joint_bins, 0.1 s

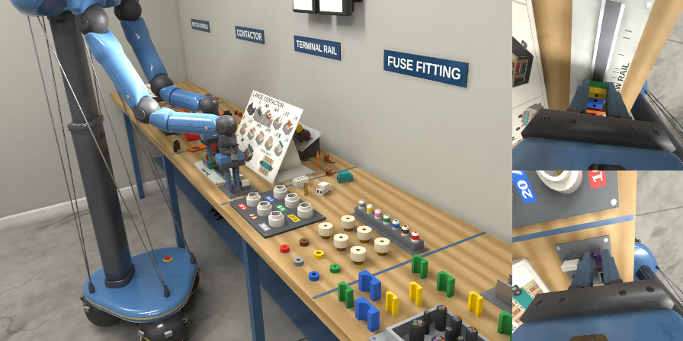R joints 18 21 67 0 -88 -137, 537 -363 901, 0 0 -100, -87 -49 0, 21. L joints -43 24 66 0 -89 161, 444 -121 914, 0 1 -100, -88 -48 0, 31. Torso joints 833. Base. Camera 771 -1988 1623, -8 92 -38, 100 5 -8

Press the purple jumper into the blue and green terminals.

128 129 125 128 130 128 56 128 130 122 128 132 128 3 128 128 128 128
